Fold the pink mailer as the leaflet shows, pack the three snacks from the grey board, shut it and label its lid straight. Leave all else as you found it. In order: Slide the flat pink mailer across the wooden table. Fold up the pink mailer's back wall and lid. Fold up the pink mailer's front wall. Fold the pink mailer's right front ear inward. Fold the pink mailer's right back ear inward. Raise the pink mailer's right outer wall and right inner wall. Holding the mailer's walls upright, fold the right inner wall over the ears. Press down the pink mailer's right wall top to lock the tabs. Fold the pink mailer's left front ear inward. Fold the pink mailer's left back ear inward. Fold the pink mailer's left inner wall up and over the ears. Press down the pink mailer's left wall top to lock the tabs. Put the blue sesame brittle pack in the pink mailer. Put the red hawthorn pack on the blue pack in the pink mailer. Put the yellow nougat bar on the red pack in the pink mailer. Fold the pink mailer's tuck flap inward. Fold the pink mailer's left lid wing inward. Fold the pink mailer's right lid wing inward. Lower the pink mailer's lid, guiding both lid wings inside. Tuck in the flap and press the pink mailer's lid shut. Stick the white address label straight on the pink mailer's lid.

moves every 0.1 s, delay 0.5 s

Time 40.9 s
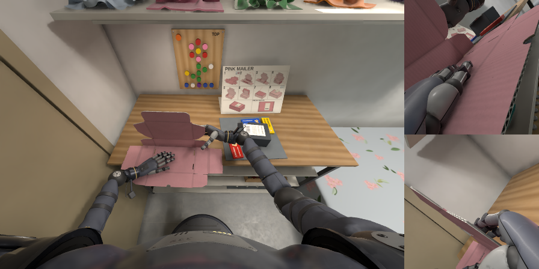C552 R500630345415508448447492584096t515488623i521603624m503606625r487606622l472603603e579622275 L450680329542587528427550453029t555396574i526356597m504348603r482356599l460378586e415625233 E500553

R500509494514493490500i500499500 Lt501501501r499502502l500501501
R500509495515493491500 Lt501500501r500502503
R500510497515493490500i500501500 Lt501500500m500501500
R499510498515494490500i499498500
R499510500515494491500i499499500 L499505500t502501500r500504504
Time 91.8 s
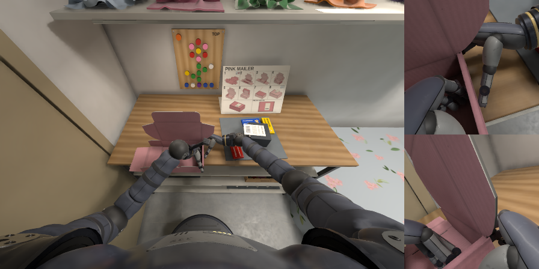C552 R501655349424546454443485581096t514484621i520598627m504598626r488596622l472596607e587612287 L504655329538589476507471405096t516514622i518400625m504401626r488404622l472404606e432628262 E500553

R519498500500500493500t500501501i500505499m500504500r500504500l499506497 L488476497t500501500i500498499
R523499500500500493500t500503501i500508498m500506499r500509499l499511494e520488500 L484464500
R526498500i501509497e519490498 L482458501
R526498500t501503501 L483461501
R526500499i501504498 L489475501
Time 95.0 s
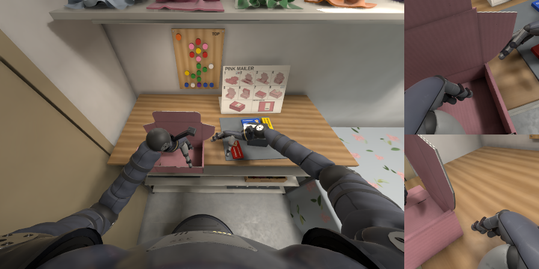C552 R530653349440566454441502581096t516485622i521603625m504608625r488608621l472605602e608600284 L492634325538589475506471404096t515511623i521400626m504395625r488395622l472397603e425624265 E500553

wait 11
Rl500501499
Le504502498
Le516507492
Rl499503498 Le527511487
Le532511485
Le534510485
Le529507488
hold
hold
hold
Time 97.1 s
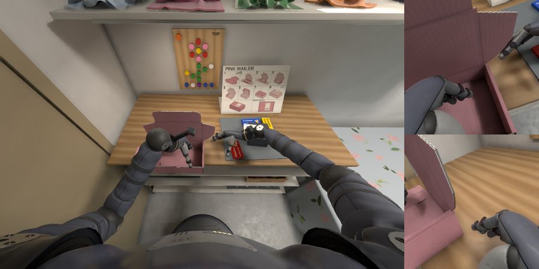C552 R530653349440566454441502581096t516485622i521604625m504608625r488608621l472603603e608600284 L492634325538589475506471405096t515511623i521400626m504395625r488395622l472397603e435628260 E500553

hold
hold
hold
hold
R501496495504495498500t500508502i500496500m500495500r500495501l500496503 L483498498505504502500t500498501i500500499m500504500r500504500l500503502e473497497
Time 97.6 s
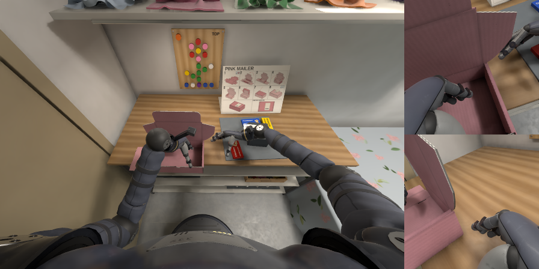C552 R530653349440565454441502581096t515485622i521604625m504608625r488608621l472604602e608600284 L492634325538589475506471405096t515511623i521400626m504395625r488395622l472397603e442630257 E500553

R503493490509489495500t500516502i500489500m500487500r500488501l500490505 L466497496511508505500t500490501i500508499m500512500r500512500l500509505e452494490
R502491487511487494500t500517502i500490500 L458497494513510505500t500489501i500507499m500512500e450492481
R500492486511487494500i500493499m500487501r500488500l500496502 L458497494512510505500t500488501i500506499m500512500r500511500l500509504
R501492487511488494500i500492499m500487500r500489500l500496502 L460497494512510505500t500492500i500508499m500512500r500512500l500508503
R502492488511488494500i500489500m500488500r500489500l500489502 L461498495513510505500i500511500m500512500r500512500l500509502
R502492487511488494500t499501498i500488500m500488500r500488500l501491502e509488501 L460498495513510505500t500498498i500511500m500512500r500512500l500514501
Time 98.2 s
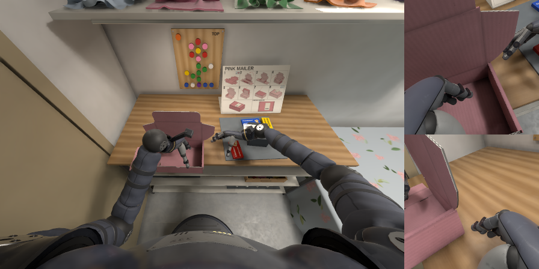C552 R530652347446570454435499576094t515491623i521598627m504603625r488603622l472600604e609599284 L485633325533592480501479402092t515509624i521403627m504400625r488399622l472400605e431629255 E500553

R500492487511487494500t500508499i500495500m500495500r500490500l501492501 L459497495513510505500t500492499i500511500m500505500r500506500
R500491487511487494500t500511500i500495500m500495500r500495500l500494500 L458497495513510506500t500489500i500505500m500505500r500505500l500503500
R501492487510487494500t500500499i500499500m500499500r500497500 L459498494513510506500t500489500i500505500m500503500r500504500l500502500
R502492487510488494500t500506500i500493500m500495500 L460499494512510505500t500498500
R501493487511488494500t500502500i500499500m500499500 L461501493512510505500t501489499i500509499m500505499e476468462
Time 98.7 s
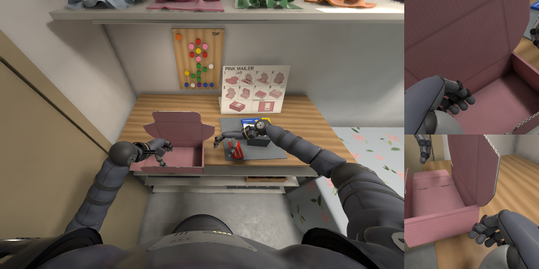C552 R532649340465585460419494558063t515504625i521582625m504583625r488585622l472586609e614594284 L463632323522598498483502401062t515496625i521418626m504419625r488418622l472416610e408622240 E500553

R501493487511488494500t500510500i500496500m500498500 L466510486511508504500t500499500i500501500m500501500
R501492487511487494500t501520497i500492498m500495499 L474519480508506503500t501487498i500505499m500503499
R501492486510487494500t500501500i500501500m500501500 L485515485504503502500t500501500i500496500m500498500
R500493486510488494500 L495506495m500499500
R498493488511488494500
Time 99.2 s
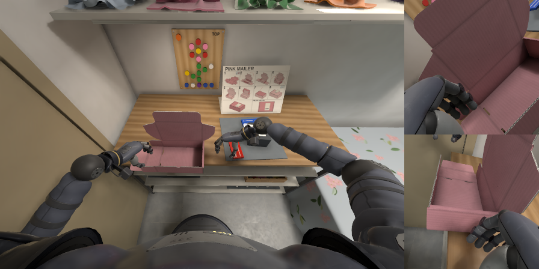C552 R533645334483595472407494537048t515513624i521576625m504577625r488579622l472580609e618589284 L441631321514597518464522409044t515484624i521426625m504425625r488424622l472422609e391606220 E500553

R493494490510488494500m500501500
R480496497508490495500
R466497505506493497500
R458500512e467507528
R457501515
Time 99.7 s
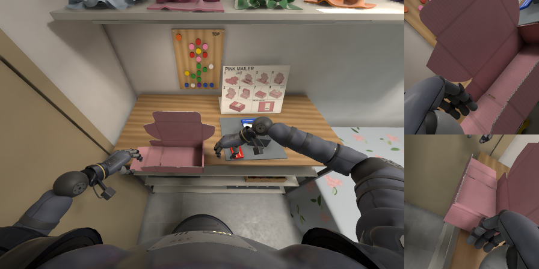C552 R534641327499600491401501513045t515517624i521576625m504578625r488579622l472580609e621585284 L433636315512596524458527413040t515480624i521426625m504425625r488424622l472423609e389598209 E500553

R472501510500500500500
hold
hold
hold
R500500500
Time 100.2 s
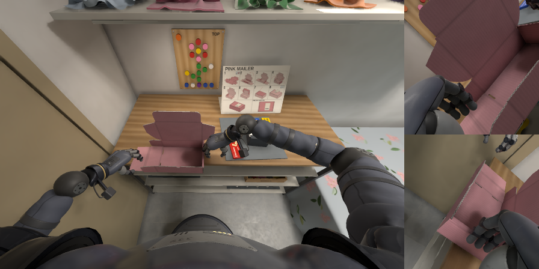C552 R517640331505600499400505503046t515516624i521577625m504578625r488579622l472580609e608588295 L433636315512596524458527413040t515481624i521425625m504425625r488424622l472423609e389598209 E500553

hold
R499500501
hold
R500500500
hold
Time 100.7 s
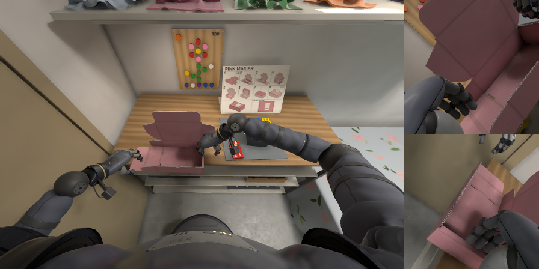C552 R514640331505600500400505503046t515516624i521577625m504578625r488579622l472580609e605588297 L433636315512596524458527413040t515481624i521425625m504425625r488424622l472423609e389598209 E500553

hold
R501505499
R502509497
R502510497
R501508499
R500507500
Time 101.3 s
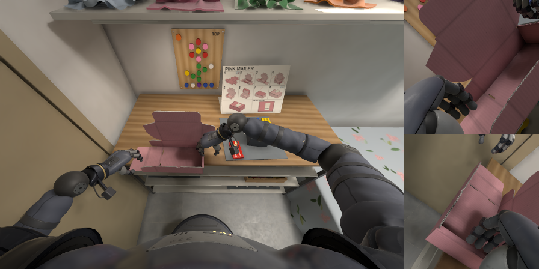C552 R514640332505600500400505503046t515516624i521577625m504578625r488579622l472580609e605589297 L433636315512596524458527413040t515481624i521425625m504425625r488424622l472423609e389598209 E500553

R500508500i500501500
R501510500i500502500
R502513500i500504501
R502515500
R503517500i500506501m500502501
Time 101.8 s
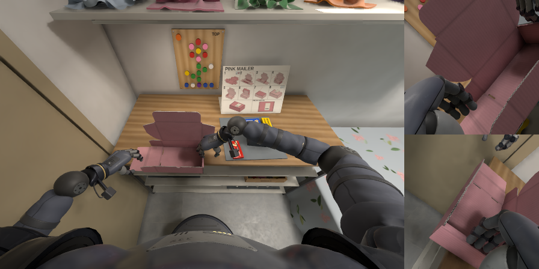C552 R514644331505600500400505503046t515516624i521576625m504578625r488579622l472580609e605590295 L433636315512596524458527413040t515481624i521425625m504425625r488424622l472423609e389598209 E500553

Ri501507502m500503502
Ri501508502
Ri501509502m500504502 L500500502500500500500
Ri500510502 L500500502
Ri500510502m500505502
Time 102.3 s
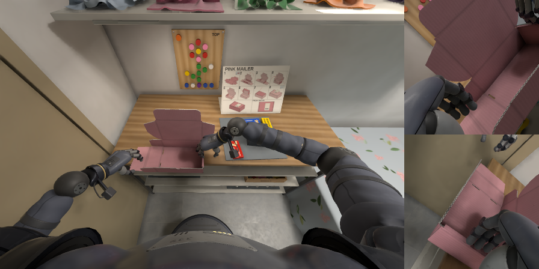C552 R513644332502600500400502503043t515516624i521573624m504576624r488579622l472580609e605591296 L433636316512596524458527413040t515481624i521425625m504425625r488424622l472423609e389598210 E500553

Ri500511502
Ri500511502
Ri500512502m499505502
hold
Ri500513501
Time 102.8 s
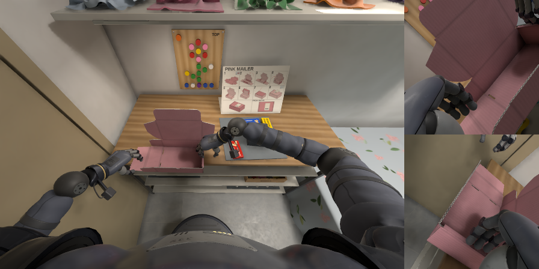C552 R513644332501600500400501503044t515516624i521574624m504576625r488579622l472580609e605591296 L433636316512596525458528413040t515481624i521425625m504425625r488424622l472423609e389598210 E500553

R502516500t500498500i500515501m499506502r500501500l500502500
R501505500500501496500t500490500i500525499m499516501r500510500l500510500
R500492500500503496500t500482500i500536496m500521501r500516500l500514498
R492487500500508497500i500524496m500524500r500515500
R485488499501515499500i500501500m500512499l500507497 L500500500
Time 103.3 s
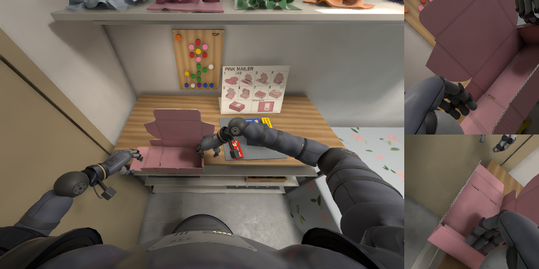C552 R514644332501600500400501503045t515516624i521575625m504577625r488579622l472580609e605591296 L433636316512596525458528413040t515481624i521425625m504425625r488424622l472423609e389598210 E500553

R482495497501518501500i500489503m500500499l500505498
R481498498501519502500i500489502m500495499
R481499499501519502500
R481499499500519502500
R481499498500519502500
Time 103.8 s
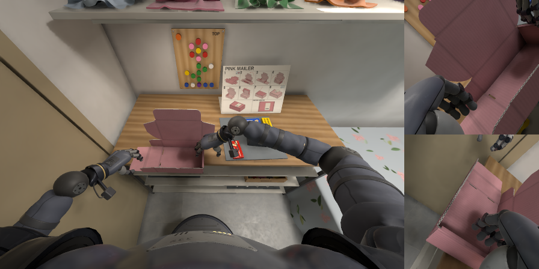C552 R512641331504600500401504511089t515500625i521608623m504600626r488594622l473592608e605590295 L433636315512596524458527413040t515481624i521425625m504425625r488424622l472423609e389598208 E500553

R482499498501519502500
R482499498501520501500
R482499498501519501500
R487500499501512501500e485509500
R495500500500505501500e495502501
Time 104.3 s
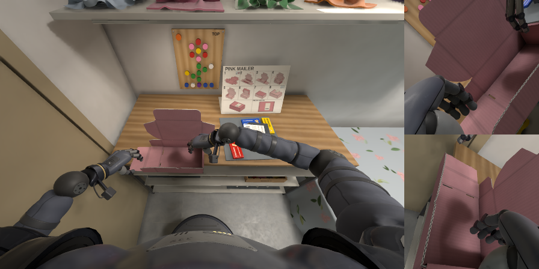C552 R502640330501600500411501545083t515498624i521596625m504596625r488596622l472597606e598597295 L433636315512596524458527413040t515481624i521425625m504425625r488424622l472423609e389598209 E500553

R500500500500501500500
hold
R500502500
R499515501
R499531502
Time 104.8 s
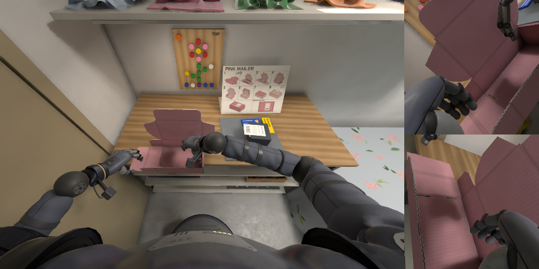C552 R494639330499600501428498569083t515498624i521596625m504596625r488596622l472597606e590603294 L434636315512596524458527413040t515481624i521425625m504425625r488424622l472423609e389598209 E500553

R499540502
R499541503500501500500
R500533502
R500522502
R500516501
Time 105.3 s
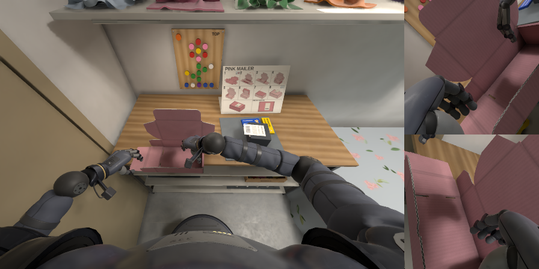C552 R493643330499600501428498569083t515498624i521596625m504596625r488596622l472597606e590605293 L433636315512596525458527413040t515481624i521425625m504425625r488424622l472423609e389598209 E500553

R500514501
R500508500
R501505500
hold
Rm501501501
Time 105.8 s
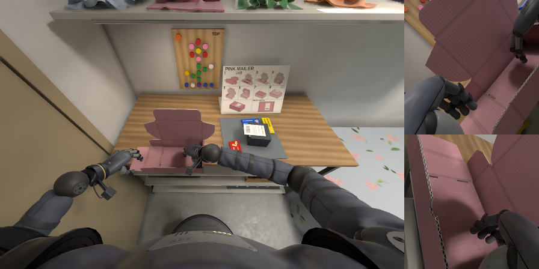C552 R493660331499600501429499570083t515498624i521596625m504596625r488596622l472597606e588610288 L433636315512596525458527413040t515481624i521425625m504425625r488424622l472423609e389598209 E500553

Rt500503500
Le510510497
Rt500503501 Le521521495
Rt500504501m500502501 Le527526495
Le530526497
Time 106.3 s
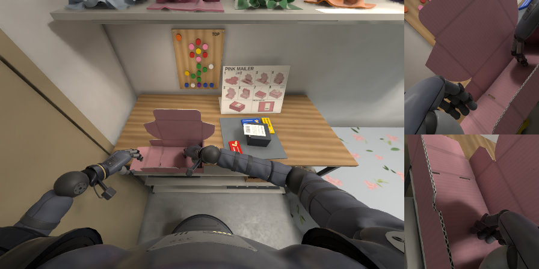C552 R493662332499600501429498570084t515496624i521596625m504595625r488596622l472597606e587611288 L433636316512596525458527413040t515481624i521425625m504425625r488424622l472423609e389598209 E500553

Le532525499
Rt499504501m500502501 Le533524501
Rt499505501 Le524518502
hold
Rm500503500
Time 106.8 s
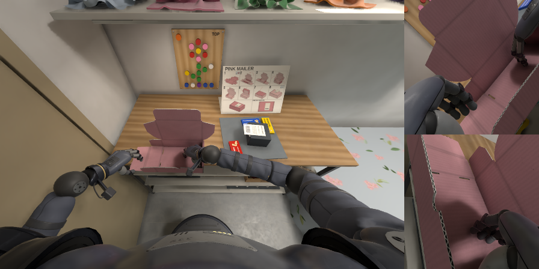C552 R493662332499600502429498570084t515497624i521596625m504595625r488596622l472597606e587611288 L433636316512596525458528413040t515481624i521425625m504425625r488424622l472423609e400608207 E500553

hold
Rm501503500
Rt500505500
L500506504502501499500
L499515508506501497500
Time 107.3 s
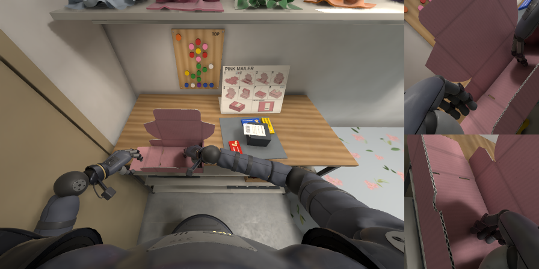C552 R493662332499600502429498570083t515497624i521596625m504595626r488596622l472597606e587611288 L433636316512596525458527413040t515481624i521425625m504425625r488424622l472423609e409615207 E500553

Rt499506501 L500524508506501497500
L502529506
L503531504
Rm500502500 L503531504
L503526507e509507505
L502518512
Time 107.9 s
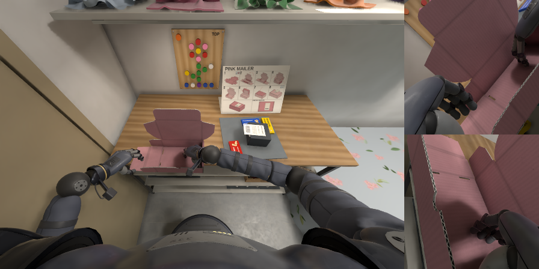C552 R493662332499600502429498570084t515497624i521596625m504596625r488596622l472597606e587611288 L433640318515594530458533415040t515481624i521425625m504425625r488424622l472423609e411616206 E500553

L504510518500503500500
L505504524500507500500
Rt500506501 L507501526500512500500
L511501523500516500500
Rm500501501 L513500518500518500500
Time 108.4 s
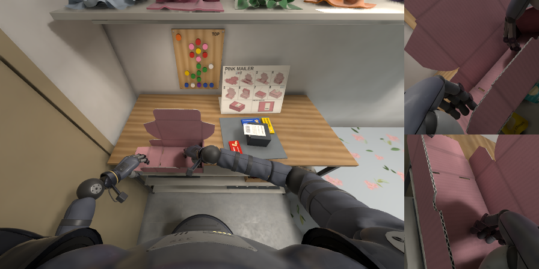C552 R493662332499600501429498570084t515497624i521596625m504596625r488596622l472597606e587611288 L435655321515594531458534416040t515481624i521425625m504425625r488424622l472423609e415619209 E500553

L515499515500518500500
Rm500501501 L517500513500519500500
L519500510500519500500t499498500
Rm501500500 L520500506500519500500
L522500504500519500500
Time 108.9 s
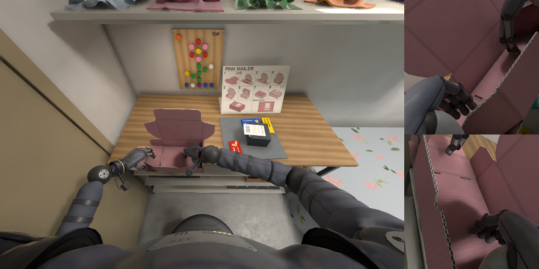C552 R493662332499600501429498570084t515498624i521596625m504596625r488596622l472597606e587611288 L440657332521594527442534426042t515482624i521425625m504425625r488424622l472423609e406619226 E500553

L524500501500518499500
L526500497500516499500t501498500
Rt499507500 L526500492499514500500
L525501489499513502500
L522501487499512503500
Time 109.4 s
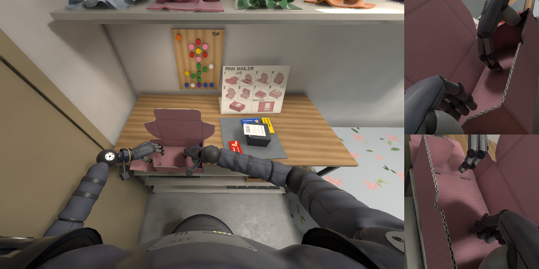C552 R493662332499600502429498570084t515498624i521596625m504596625r488596622l472597606e587611288 L450657336528594518420534451041t514482624i521425625m504425625r488424622l472423609e403619242 E500553

Rt499507501 L519501485499511503500e504502503
L515501484499509504500t502498500e503502500
L511501485499507504500
L506500489499505503500
Rm500499501
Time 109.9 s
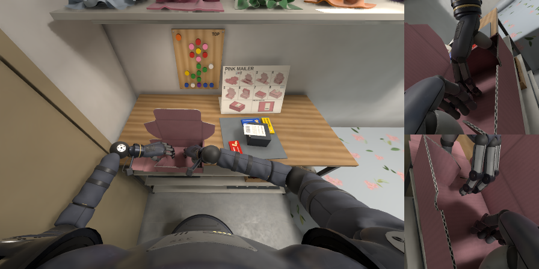C552 R493662332499600501429498570083t515498624i521596625m504596625r488596622l472597606e587611288 L463657332531595509409532475041t514481624i521425625m504425625r488424622l472423609e405619250 E500553

Lt501500500
L500501501
hold
Lt500501500
Rt500505501
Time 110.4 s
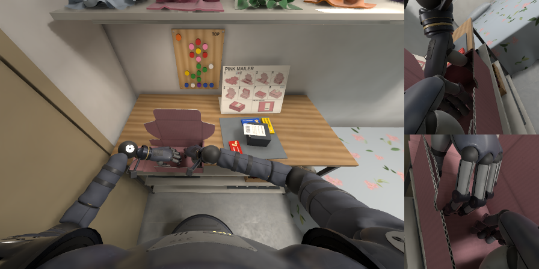C552 R493662332499600502429498570082t515499624i521596625m504596625r488596622l472597606e587611288 L469657325526597504404526488040t515480624i521425625m504425625r488424622l472423609e406620250 E500553

L500501501
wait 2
Rm500499500 L499500502500499500500r500501500
L493495510501495497500t500491500i500508500m500509500r500510500l500508500
L487487517501491494500t500496500i500501500m500501500r500506500l500505500
L485475515501491495500t501486497i500506499m500503499r500505500l500505500
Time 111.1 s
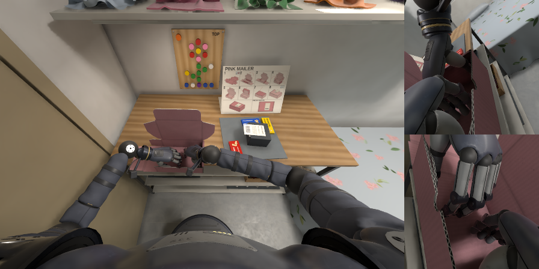C552 R493662332499600502429498570082t515498625i521596625m504596625r488596622l472597606e587611288 L469657325526597504404526488040t515481624i521425625m504425625r488424622l472423609e406620250 E500553

L486465510501492497500t502475492i500512497m500506498r500504500l501505500
L484464506500490498500t503469489i500517496m500510498
L480470505499487499500t502477491m500508498
Rt500504500 L475484505499484501500i500509498m500507499
L472496505499483502500t498521508i500494503m500498502
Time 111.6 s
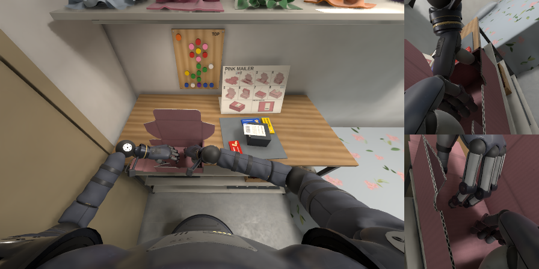C552 R493662332499600502429498570082t515498625i521596625m504596625r488596622l472597606e587611288 L466653329530595507407531480031t515476624i521429625m504429625r488431622l472428610e405619250 E500553

L471502504498482502500
L472503505498482502500
L472503505498482502500e499499483
L472503504498482502500e501500484
L472503504498482503500e501500486
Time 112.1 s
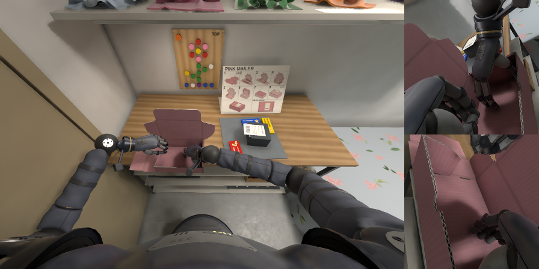C552 R493662332499600501429498570083t515498624i521596625m504596625r488596622l472597606e587611288 L455639333529595514415532459000t517450616i521441623m504439623r488435622l473433610e398615244 E500553

Rt501504501 L472503504498482503500
Rm501499501 L472503505498482502500
L472504505498482502500
L474506507497482503500
L478509510496482503500
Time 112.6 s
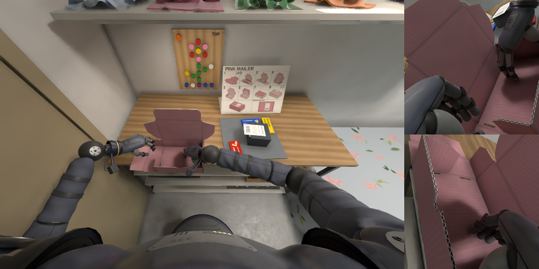C552 R493662332499600501428498570083t515498624i521596625m504596625r488596622l472597606e587611288 L439640335520596518432527432020t515471624i521436625m504436625r488435622l473433610e397614235 E500553

L486518518495482503500
Rm500499500 L493526525494483502500
Rt500504501 L498531529493483502500
L500531529493484502500
L505525530495489502500
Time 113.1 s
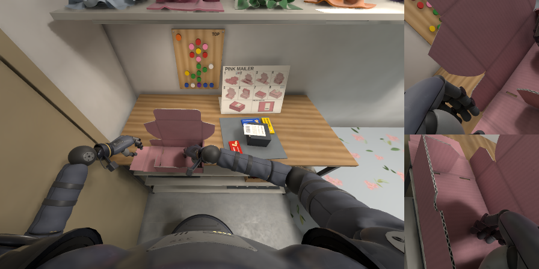C552 R493662332499600502429498570083t515498624i521596625m504596626r488596622l472597606e587611288 L424642338509598519458521412020t515471624i521436625m504436625r488435622l473433610e400616232 E500553

L511516529497494502500
L517508520
L520504509
Rt500504500 L521502501500500500500e516507501
L520501497e515506498
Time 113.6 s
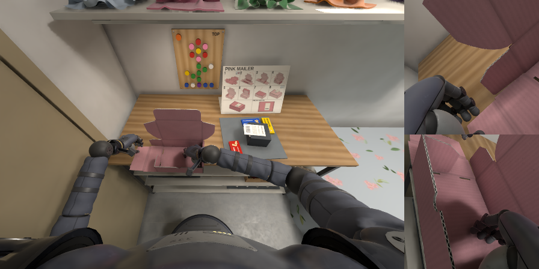C552 R493662332499600502429498570083t515498625i521596625m504595625r488596622l472597606e587611288 L421657351502600509487509401020t515471624i521436625m504436625r488435622l473433610e412623246 E500553

L513500498e508503498
hold
hold
Rm500500501
hold
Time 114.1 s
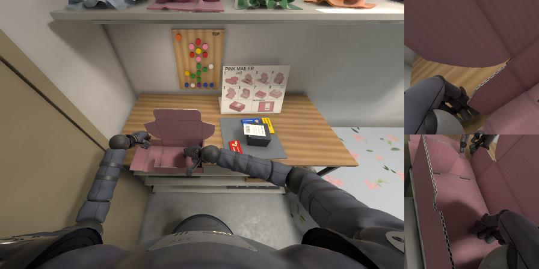C552 R493662332499600502429498570083t515498625i521596625m504596625r488596622l472597606e587611288 L431660357500600507490507401020t515471624i521435625m504436625r488435622l473433610e420626252 E500553

Le486495500
Le472488501
Rt500503501 Le467484502
Le468482504
Le470481505
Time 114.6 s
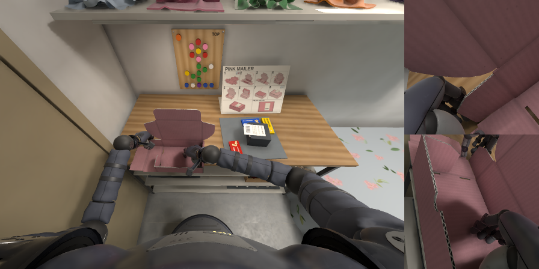C552 R493662332499600502429498570083t515498624i521596625m504596626r488596622l472597606e587611288 L433660357500600507490507401020t515471624i521435625m504436625r488435622l473433610e420627252 E500553

Le476483505
Rm500500499 L500501500
hold
hold
hold
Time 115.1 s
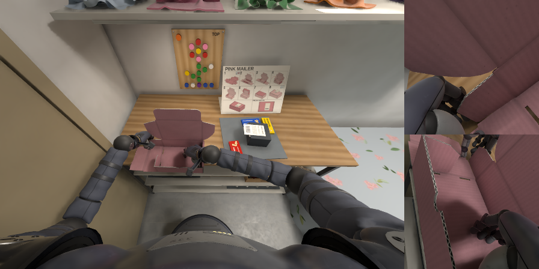C552 R493662332499600502429498570082t515498625i521596625m504595626r488596622l472597606e587611288 L433660357500600507490507401020t515471624i521435625m504435625r488435622l473433610e405618254 E500553

Rm500500501 L502499489502501500500
Rt501503500 L504498477505502499500
L506496471507504499500
L508494472509506499500
Rt501503500m499500501 L512494475510508498500
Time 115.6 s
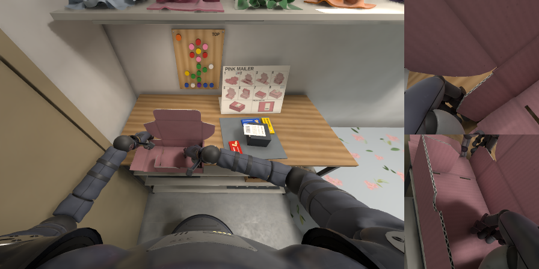C552 R493662332499600501429498570083t515498625i521596625m504596624r488596622l472597606e587611288 L433660357500600507490507401020t515471624i521435625m504435625r488435622l473433610e402616254 E500553

L516494479510509498500i500502499
L521494484509507498500
L525495488507504498500
L528497494505497499500i501501500
L529499500503490500500
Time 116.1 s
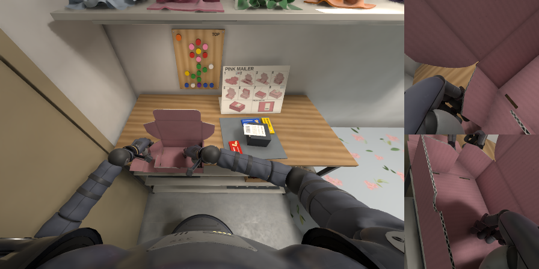C552 R493662332499600502428498570083t515498624i521596625m504596625r488596622l472597606e587611288 L437658344504598521482521404021t515471624i521434626m504435625r488435622l473433610e397614237 E500553

Rt502504501 L529501504504487499500
L528501507506488499500
L523502510508491499500
Rm499501500 L519503513509495500500i500499500e537511498
L515503515509498500500i499498501e520506503
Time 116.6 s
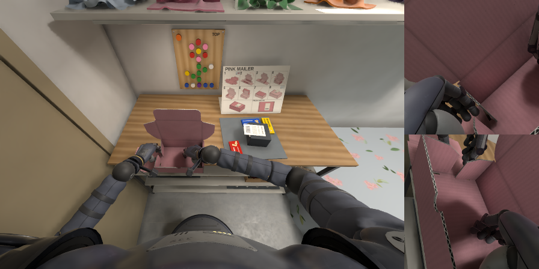C552 R493662332499600502428498570083t514498624i521596625m504595625r488596622l472597606e588611288 L450655339506594533483533407020t515471624i521436625m504435625r488435622l473433610e409621228 E500553

Rt502503501 L511502514508499500500e509503506
L505502509
Rm500500501
Lm500499501
hold
